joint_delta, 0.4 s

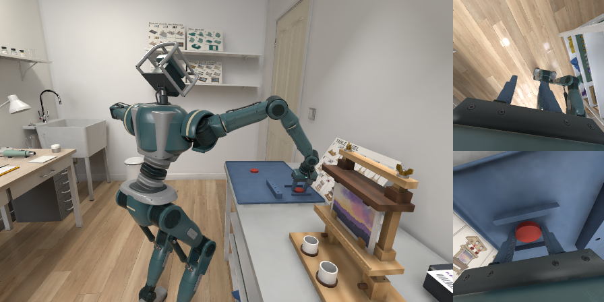R joints -51 131 -21 78 19 40 71, 424 -548 20, 28 25 -93, -67 74 0, 52. L joints 103 82 -94 128 98 -97 46, 329 333 166, -1 0 -100, 0 -100 0, 46. Torso joints 351. Base. Camera -668 -841 514, 79 55 -28, 58 -82 3

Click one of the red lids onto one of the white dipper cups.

R504501497501499501501487 B500500500
